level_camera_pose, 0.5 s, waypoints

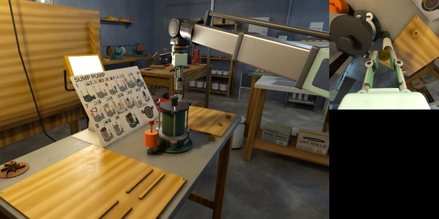R 61 193 877, 0 100 0, -11 0 99, 27. Base. Camera 406, 1 32 95, 100 -2 0
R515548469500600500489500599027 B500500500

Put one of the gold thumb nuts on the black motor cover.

R498548455500600500454500589000
